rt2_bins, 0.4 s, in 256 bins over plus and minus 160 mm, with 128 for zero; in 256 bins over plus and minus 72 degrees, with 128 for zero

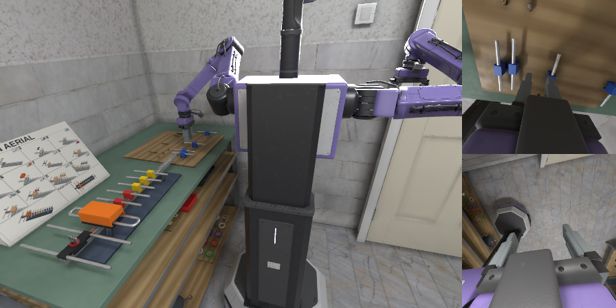R 322 -442 1066, 0 0 -100, 0 -100 0, 94. L 264 523 858, -1 -1 -100, 100 -4 -1, 30. Base. Camera -732 -41 1315, 85 28 -45, 28 -96 -5

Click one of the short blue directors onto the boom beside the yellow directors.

0 128 128 128 128 128 128 0 138 123 124 128 128 128 174 128 128 128
